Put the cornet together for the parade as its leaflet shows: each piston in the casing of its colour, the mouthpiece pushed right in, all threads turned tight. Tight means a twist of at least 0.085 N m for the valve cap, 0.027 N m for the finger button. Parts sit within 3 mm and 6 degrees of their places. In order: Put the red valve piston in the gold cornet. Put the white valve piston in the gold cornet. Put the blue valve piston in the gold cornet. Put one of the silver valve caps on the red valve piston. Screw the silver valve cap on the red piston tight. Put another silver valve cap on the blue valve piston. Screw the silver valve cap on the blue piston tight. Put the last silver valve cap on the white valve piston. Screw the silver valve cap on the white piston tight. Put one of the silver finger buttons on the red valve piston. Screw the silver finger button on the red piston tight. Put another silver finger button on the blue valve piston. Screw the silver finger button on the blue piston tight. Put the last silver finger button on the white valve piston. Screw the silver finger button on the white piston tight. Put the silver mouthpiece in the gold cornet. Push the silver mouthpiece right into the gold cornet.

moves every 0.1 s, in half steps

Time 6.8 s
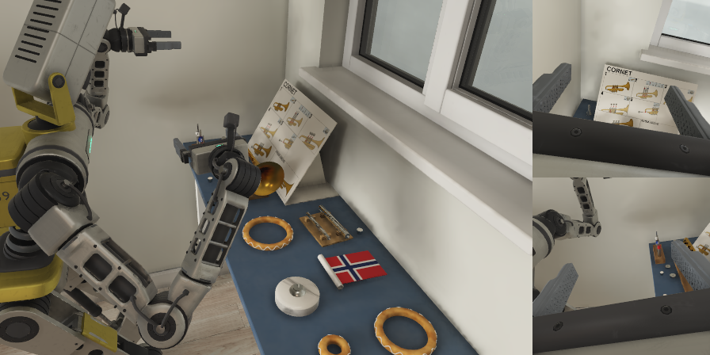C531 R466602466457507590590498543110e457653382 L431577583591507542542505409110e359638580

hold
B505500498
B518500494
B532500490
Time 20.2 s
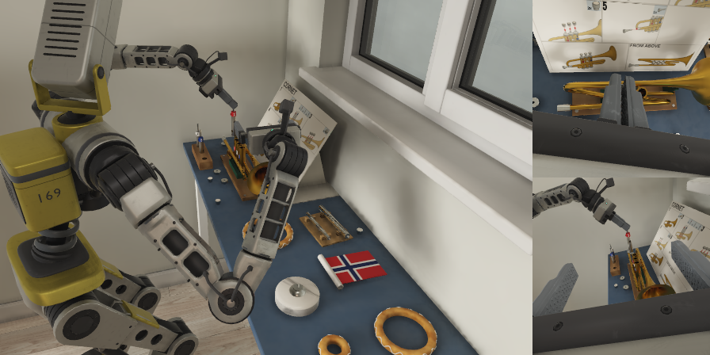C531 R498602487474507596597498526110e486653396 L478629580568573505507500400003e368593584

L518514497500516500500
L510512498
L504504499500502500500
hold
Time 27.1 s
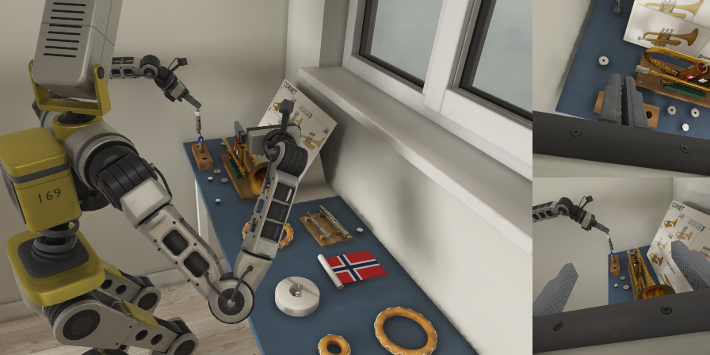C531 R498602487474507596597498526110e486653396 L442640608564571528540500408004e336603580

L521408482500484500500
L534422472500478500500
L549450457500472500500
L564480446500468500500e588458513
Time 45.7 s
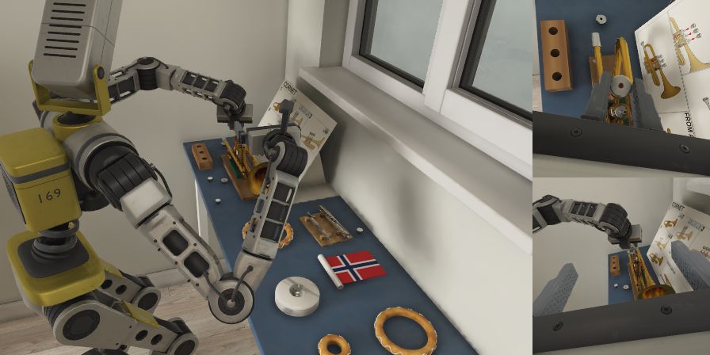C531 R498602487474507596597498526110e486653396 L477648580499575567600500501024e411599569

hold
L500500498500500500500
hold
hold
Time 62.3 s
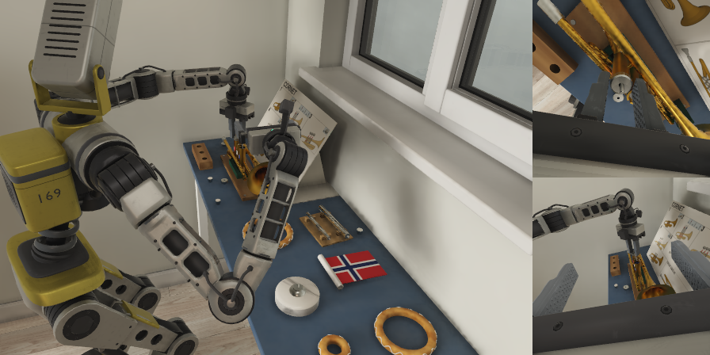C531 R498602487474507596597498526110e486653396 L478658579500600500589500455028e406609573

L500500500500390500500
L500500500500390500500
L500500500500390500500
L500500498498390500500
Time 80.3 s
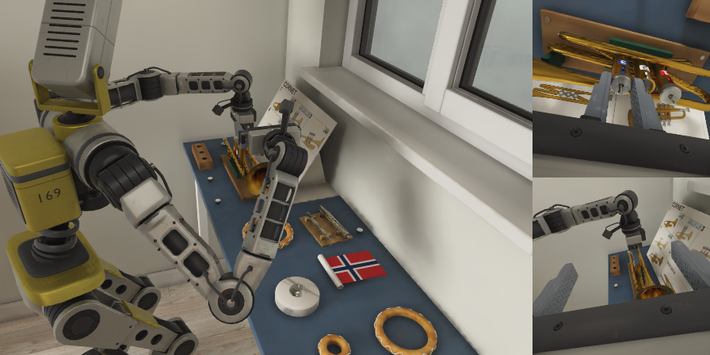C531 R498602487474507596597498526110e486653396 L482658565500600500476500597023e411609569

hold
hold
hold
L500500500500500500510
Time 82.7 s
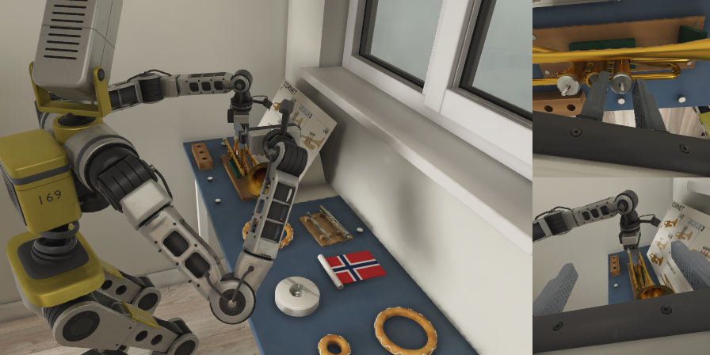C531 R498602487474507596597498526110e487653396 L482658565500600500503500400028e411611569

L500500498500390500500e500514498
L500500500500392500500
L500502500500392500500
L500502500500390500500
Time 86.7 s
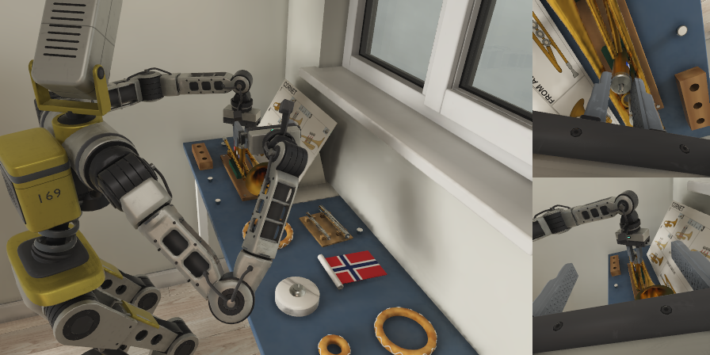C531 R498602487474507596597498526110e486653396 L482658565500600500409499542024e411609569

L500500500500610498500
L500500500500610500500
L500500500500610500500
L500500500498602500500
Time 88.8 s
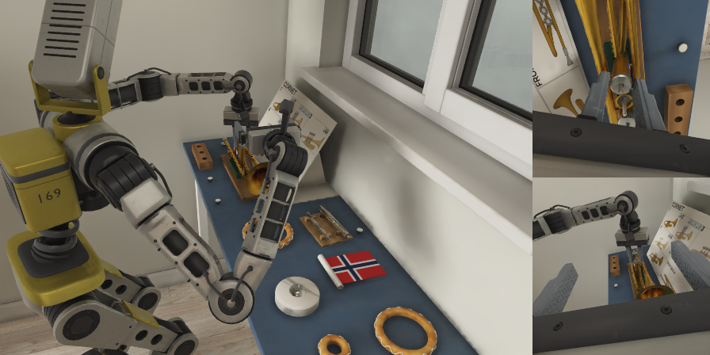C531 R498602487474507596597498526110e486653396 L483658565500600500400500496028e411609569

L500500500500390500500e502512498
L500500500500390500500
L500500500500390500500
L500500500500392500500
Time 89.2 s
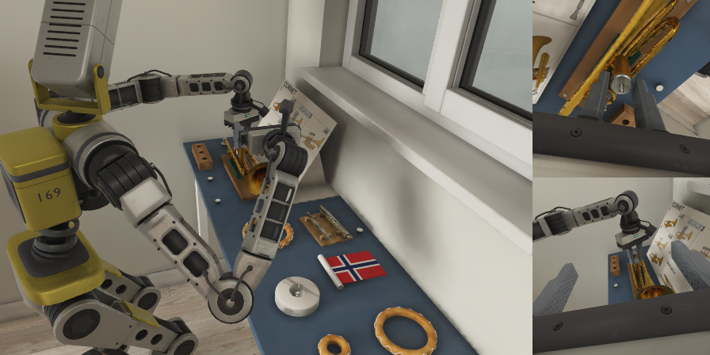C531 R498602487474507596597498526110e486653396 L482658565500600500436500423028e411611569

L500500500500392498500
L500500500500390498500
L500500500500390500500
L500500500500390502500
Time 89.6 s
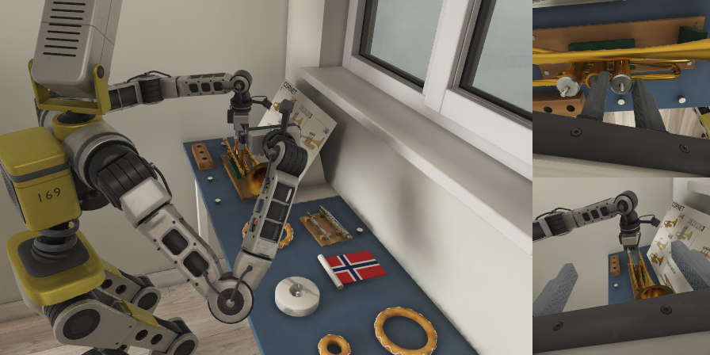C531 R498602487474507596597498526110e486653396 L482658565500600500513500401028e411612569

L500500500500390500500
L500500500500390500500
L500500500500390500500
L502500500500390500500
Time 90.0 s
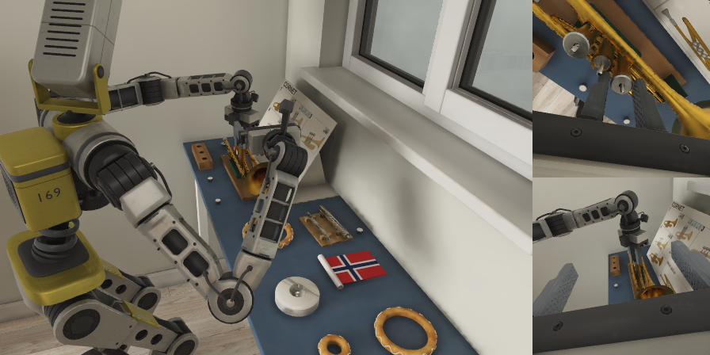C531 R498602487474507596597498526110e486653396 L482658565500600500576500435028e411613568

L500500500500390500500
L500500500500390500500
L500500500500390500500
L500500500500390500500
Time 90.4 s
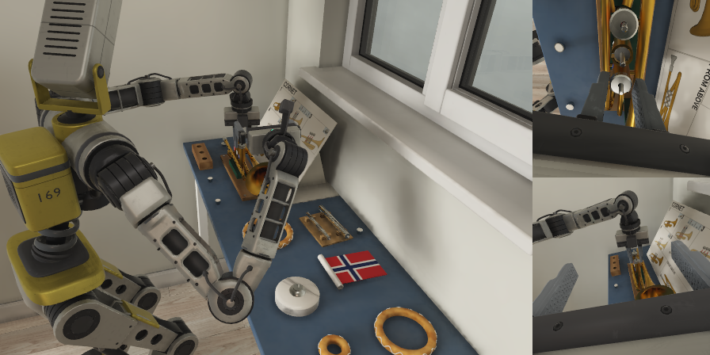C531 R498602487474507596597498526110e486653396 L483658565500600500597500523028e411614568

L500500500500390500500
L500500500500416500500
L500500500500460500500
hold
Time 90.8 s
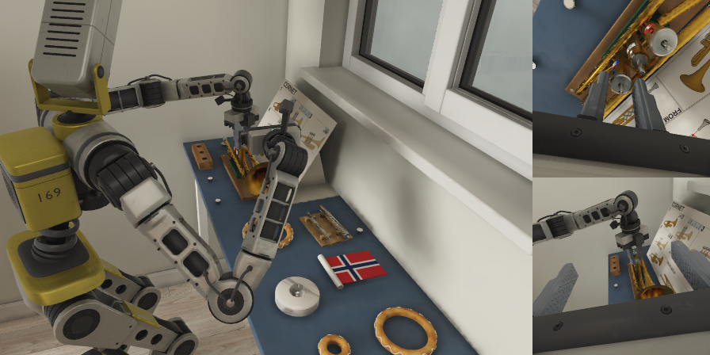C531 R498602487474507596597498526110e486653396 L483658565500600500568500573028e411615568

hold
L500500500500500500472
hold
L500500500
hold
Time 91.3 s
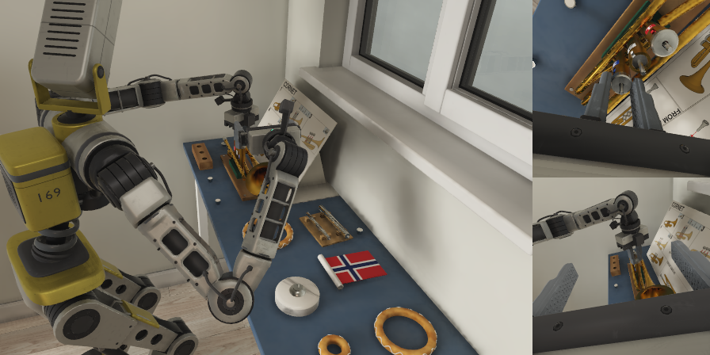C531 R498602487474507596597498526110e486653396 L483658565500600500568500574024e411615568

L500500500500508500500
L500500500500546500500
L500500500500588500500
L500500500500606500500
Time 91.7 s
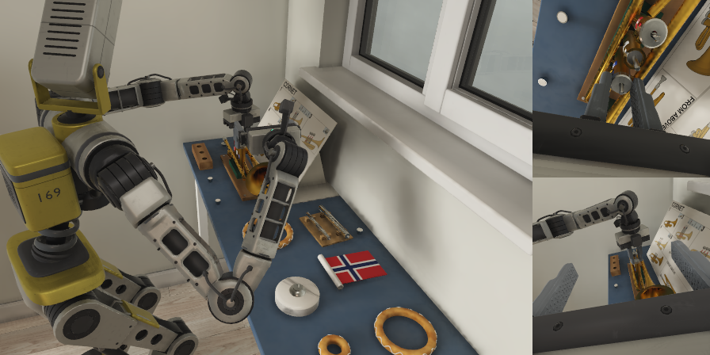C531 R498602487474507596597498526110e486653396 L483658565500600500589500546024e411614568

L500500500500608500500
L500500500500610500500
L500500500500610500500
L500500500500610500500
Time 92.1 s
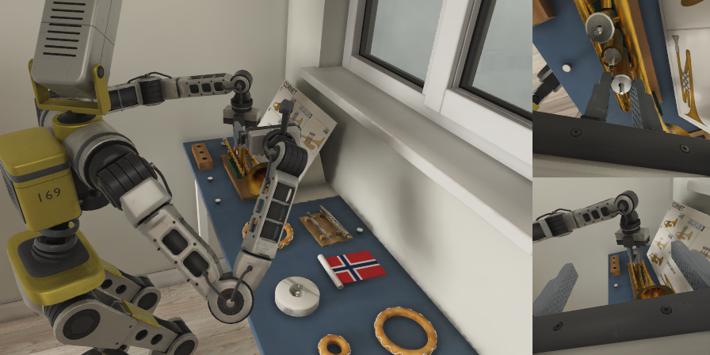C531 R498602487474507596597498526110e486653396 L482658565500600500594500466024e411613568

L500500500500610500500
L500500500500610498500
L500500500500610498500
L500500500500610500500
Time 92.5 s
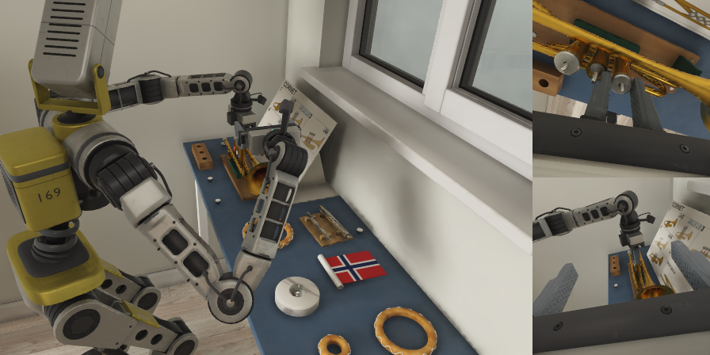C531 R498602487474507596597498526110e486653396 L482658565500600500538500408024e411612569

L500500500500610500500
L500500500500610500500
L500500500500610500500
L500500500500610500500
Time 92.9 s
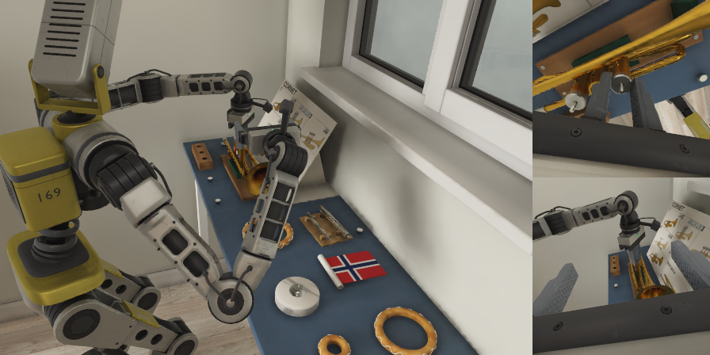C531 R498602487474507596597498526110e486653396 L482658565500600500458500409024e411611569

L500500500500610500500
L500500500500610500500
L502500500500610500500
L502500500500610500500
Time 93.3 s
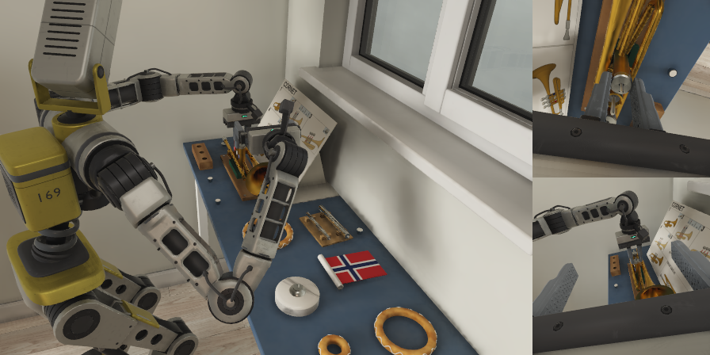C531 R498602487474507596597498526110e486653396 L482658565500600500408500461024e411610569

L500500500498610500500
L500500500498610498500
L500500500500610498500
L500500500500610500500
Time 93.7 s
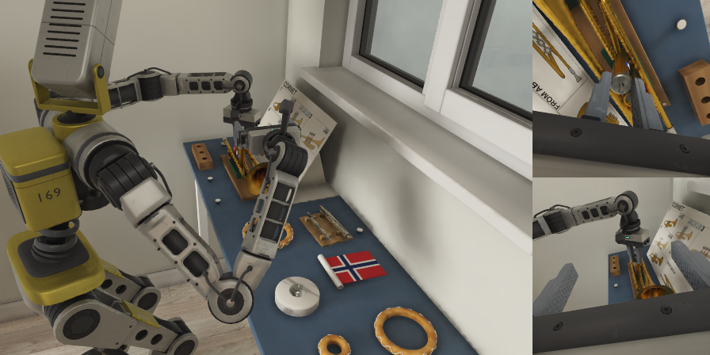C531 R498602487474507596597498526110e486653396 L482658565500600500414500551024e411609569

L500500500500610500500
L500500500500610500500
L500500500500604500500
L500500500500566500500
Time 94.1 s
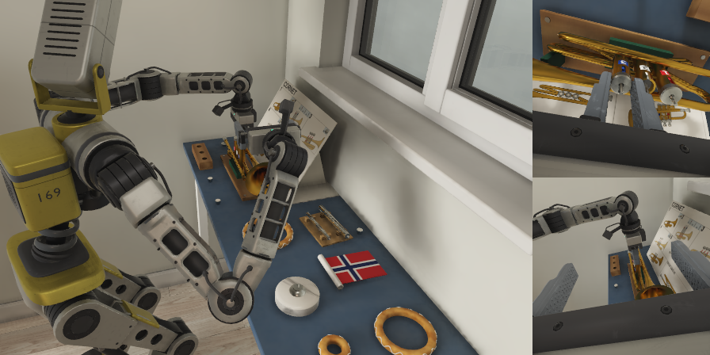C531 R498602487474507596597498526110e486653396 L482658565500600500468500595024e411608569

hold
hold
hold
L500500500500502500510
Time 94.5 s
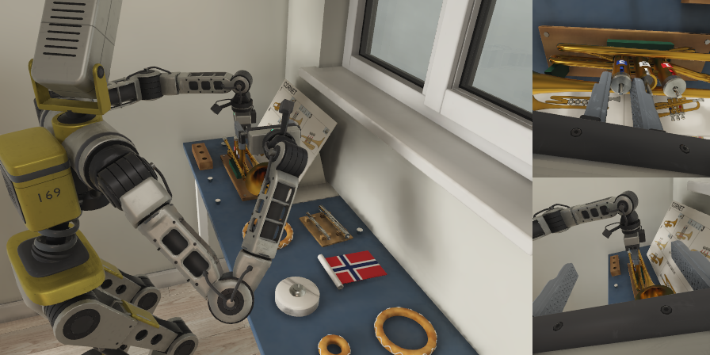C531 R498602487474507596597498526110e486653396 L482658565500600500485500599024e411608569

L500500500500502500504
hold
hold
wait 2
L500474500
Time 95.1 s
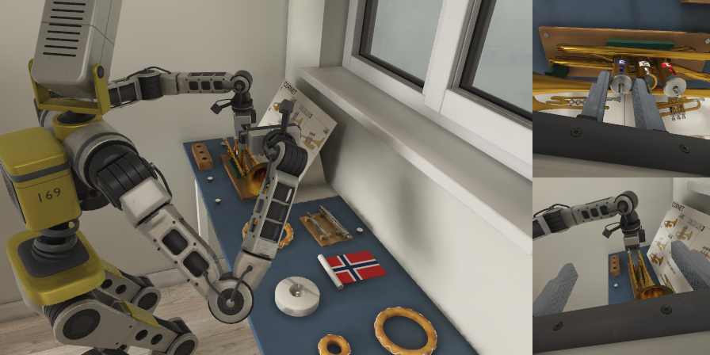C531 R498602487474507596597498526110e486653396 L482658565500600500486500599028e411608569

L498450502498496500500
L492452514496472503500
L486470525495444507500
L488484524489430506500
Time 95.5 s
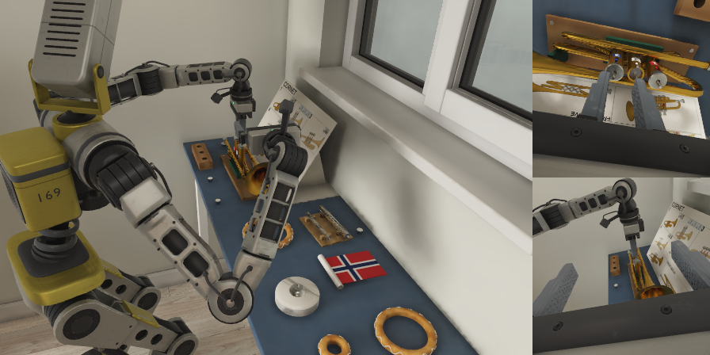C531 R498602487474507596597498526110e486653396 L481649568498600498466501594028e411604569

L493494516484428501500
L494498513484428499500
L493498516484426499500
L493498517482426499500
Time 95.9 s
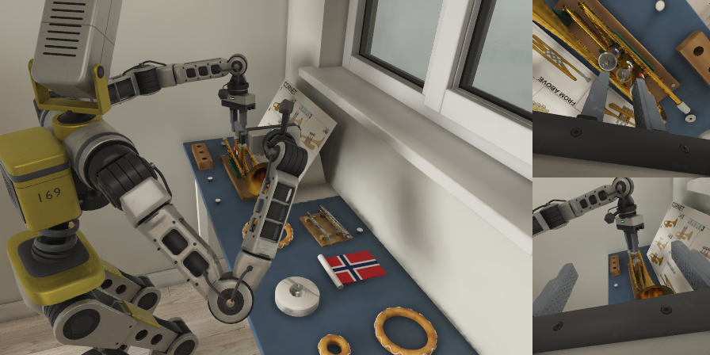C531 R498602487474507596597498526110e486653396 L479648571503599485421511561028e407605572

L493500519482428499500
L494500521481426497500
L492500524484426499500
L492498526484426499500
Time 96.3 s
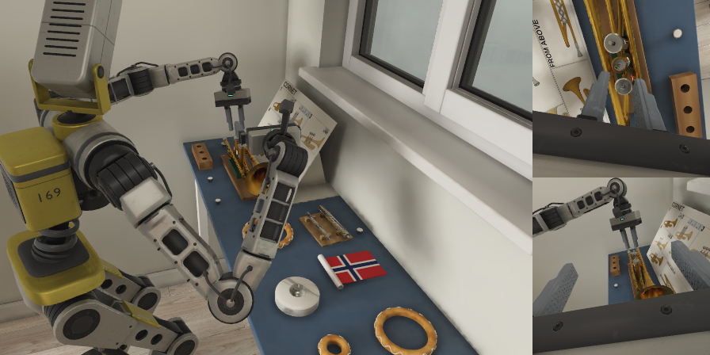C531 R498602487474507596597498526110e486653396 L478648576515596477402517508028e400608576

L493498528482426499500
L493498530481428497500
L493500530483428497500
L491500528484426499500
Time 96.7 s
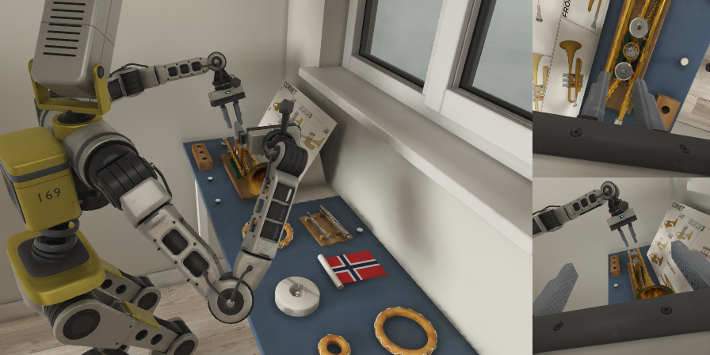C531 R498602487474507596597498526110e486653396 L476648582530592476413516453028e391611581

L491498530482426499500
L491498532482426499500
L489500532482426499500
L490500534484428499500
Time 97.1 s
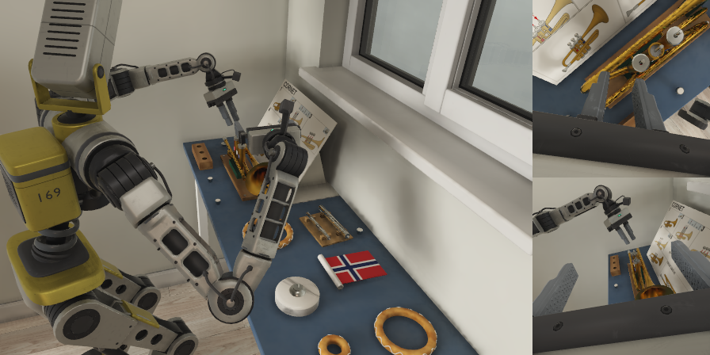C531 R498602487474507596597498526110e486653396 L474647589542589484453507412028e382612583

L485500543485430497500
L472500570489442496500
L459500599495456495500
L453510612499460494500
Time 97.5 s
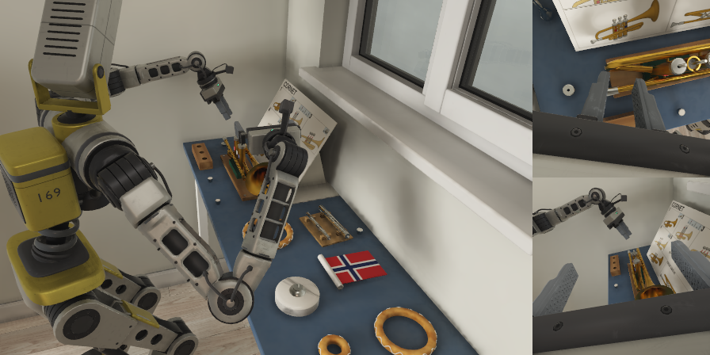C531 R498602487474507596597498526110e486653396 L468647604549587498495500400028e374613585

L456526605501460492500
L466558583503456491500
L478588557503454493500
L489608530503458493500
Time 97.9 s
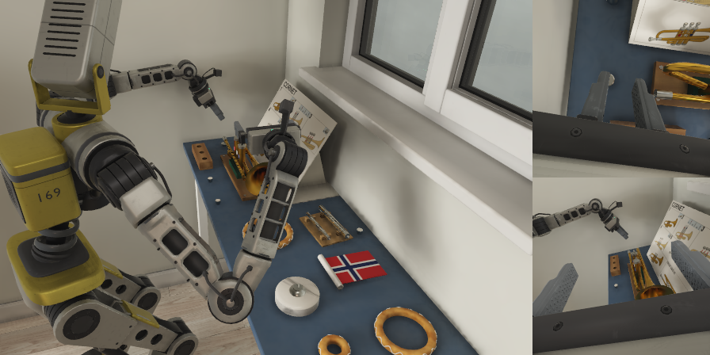C531 R498602487474507596597498526110e486653396 L461659623552584515528500404028e366617585

L496610513503464493500
L499590504503472495500
L500562500501482496500
L500532498500490498500
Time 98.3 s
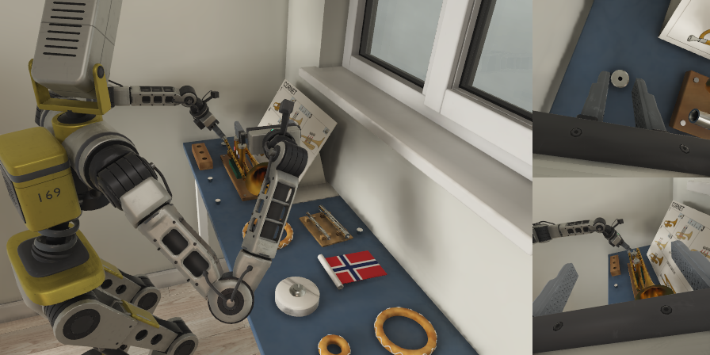C531 R498602487474507596597498526110e486653396 L460679625550582527548500412028e365625584

L500512500
hold
hold
L509506503500500500507
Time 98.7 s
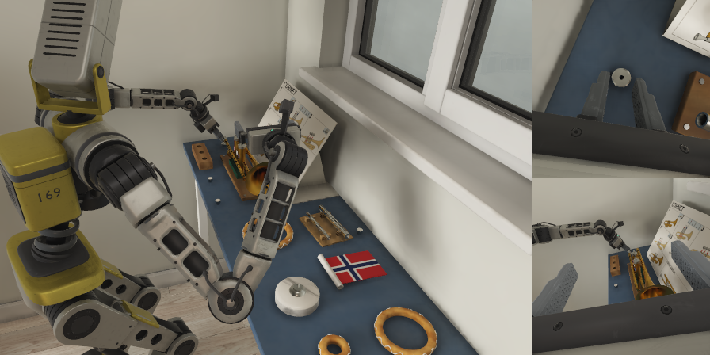C531 R498602487474507596597498526110e486653396 L460680625550582528549500413028e366625584

L515514505
L513518506
L507518505
L505518503
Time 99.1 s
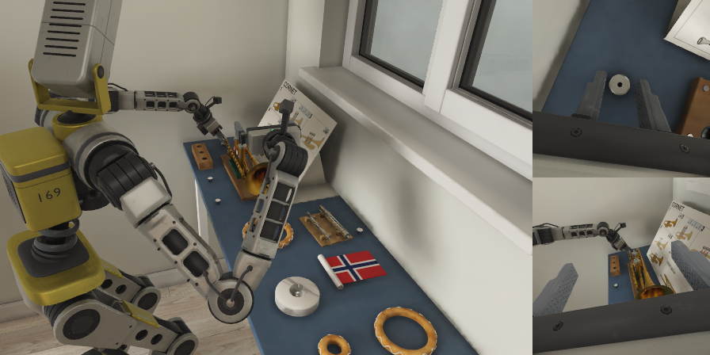C531 R498602487474507596597498526110e486653396 L463684626550582528549500413035e369627583

L502518502
L500512500
hold
L500500500
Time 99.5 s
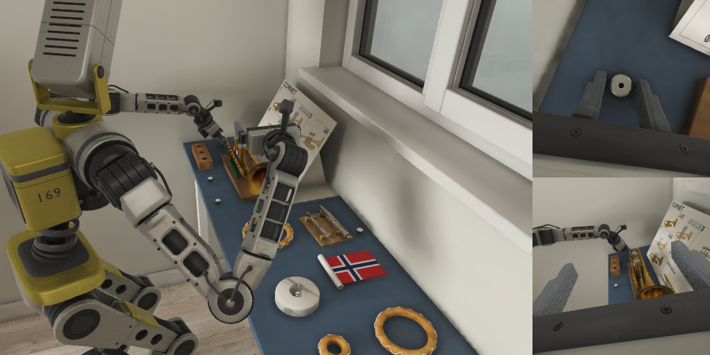C531 R498602487474507596597498526110e486653396 L463686626550582528549500413035e370628583

hold
L500500500500500500465
hold
hold
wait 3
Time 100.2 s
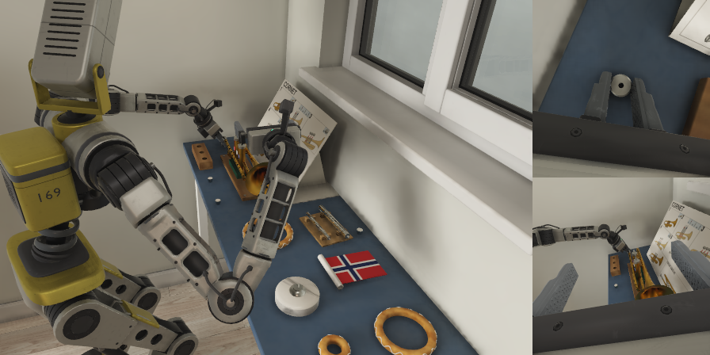C531 R498602487474507596597498526110e486653396 L463686626550582528549500413024e370628583

L500472500
L500442500
L500412500500488500500
L498392502500476500500
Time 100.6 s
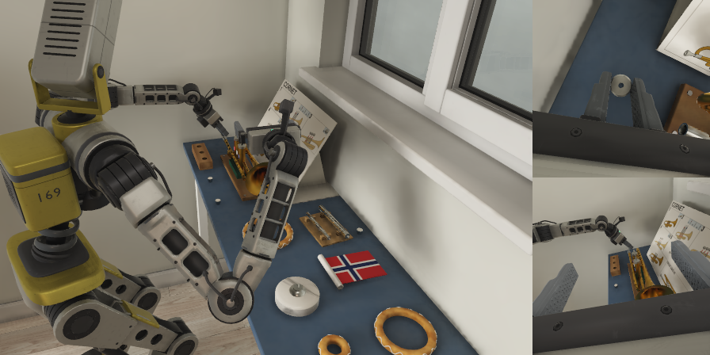C531 R498602487474507596597498526110e486653396 L463672626548582531555500416024e369624584

L500382500500468500500
L502386489500466502500
L513404459500462502500
L524430429500460500500
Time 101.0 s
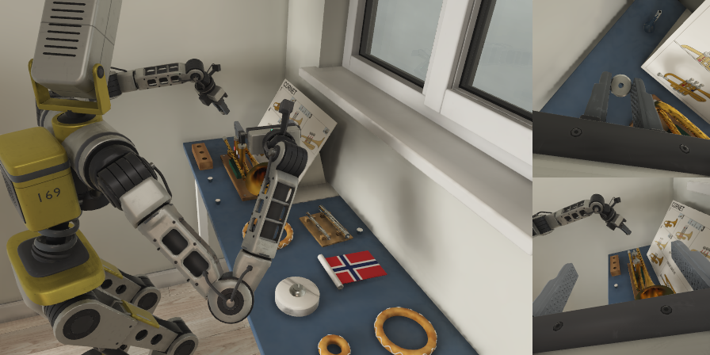C531 R498602487474507596597498526110e486653396 L464649620538582543575500434024e372615585

L532462407500462500500
L538488394500466502500
L539500388500468502500
L539502388498468500500e585494473
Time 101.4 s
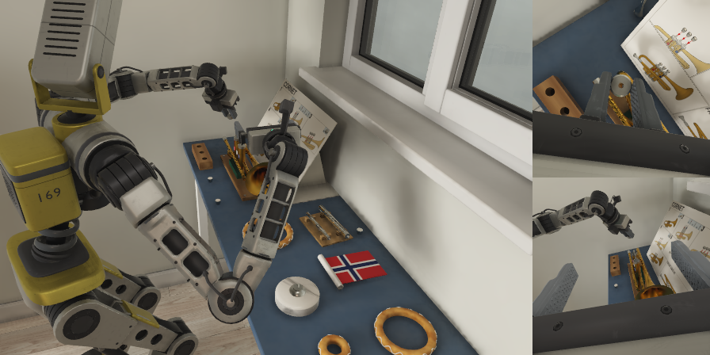C531 R498602487474507596597498526110e486653396 L472646597525582552590500456024e386613582

L538502392498468500500
L535500398500470500500
L528502418500476500500
L518504442500482500500e546488472
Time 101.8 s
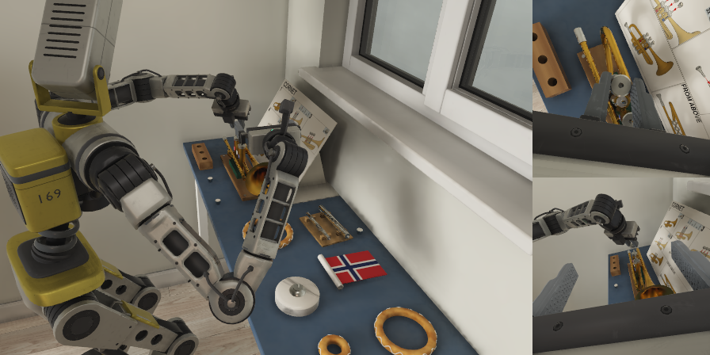C531 R498602487474507596597498526110e487653396 L479646577514582556597500475024e404612574

L512512463500490500500e525484483
L506518479498494500500
L505514491
L502506498
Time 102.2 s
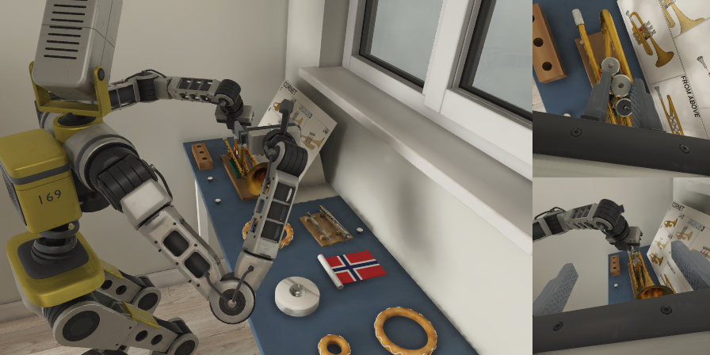C531 R498602487474507596597498526110e487653396 L481649573512582556598500479024e408611571

hold
hold
L500502500
L500504500
L498506500
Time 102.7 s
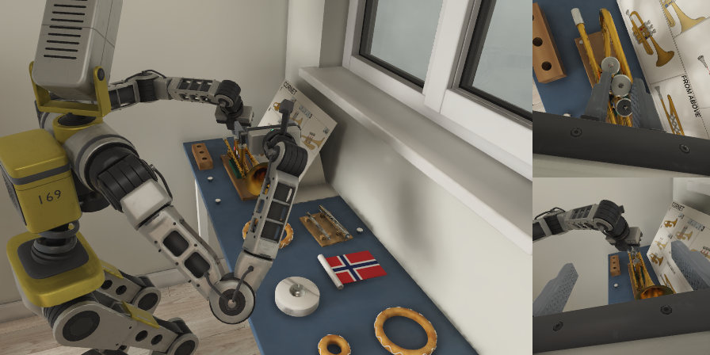C531 R498602487474507596597498526110e487653396 L480649573512582556598500479024e408611571

L498508500
L500512500
L502514500
L500518500
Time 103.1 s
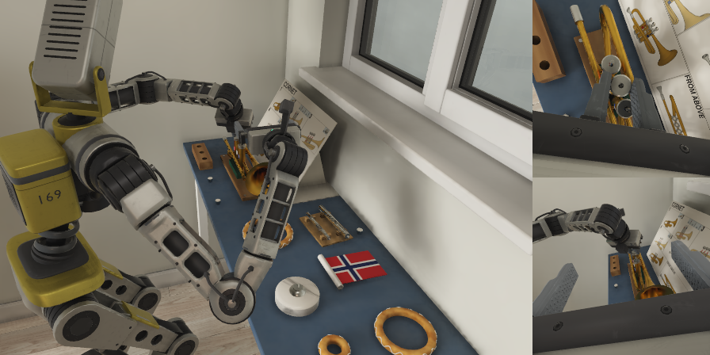C531 R498602487474507596597498526110e487653396 L480652573512582556598500479024e408612571

L500522500
L500520500
L500516500
L500512500
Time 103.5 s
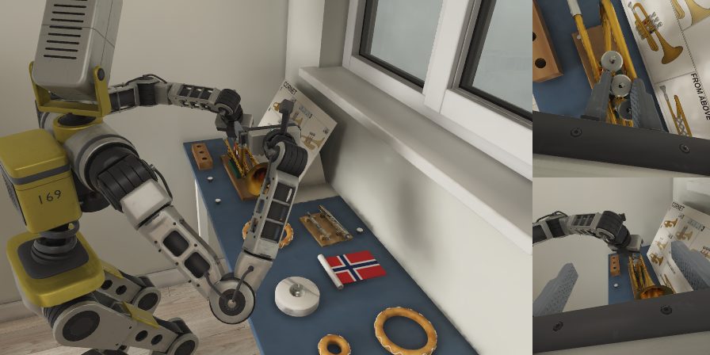C531 R498602487474507596597498526110e487653396 L480656573512582556598500479024e408615571

L500510500
hold
L500502500500500500500
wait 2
L500502500500500500510
L500502500500500500506
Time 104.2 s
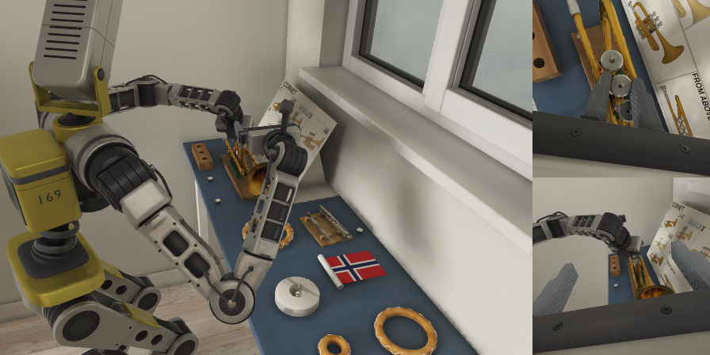C531 R498602487474507596597498526110e487653396 L480657573512582556598500479029e408615571

hold
hold
L498500500492488499500
L498500500474468503500
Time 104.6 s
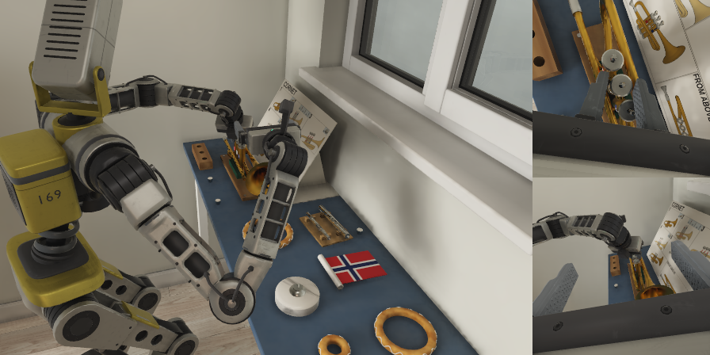C531 R498602487474507596597498526110e487653396 L480657573510583554598500482030e408615571

L500500500460454501500
L500500498453444498500
L497500496450438495500
L499502494451438488500
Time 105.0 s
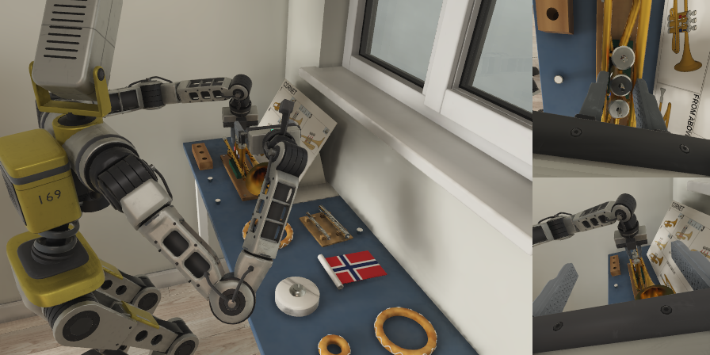C531 R498602487474507596597498526110e487653396 L480657573495597524597499523030e412616568

L500502498459436485500
L500500500473430486500
L502500500486430492500
L502500500495434497500
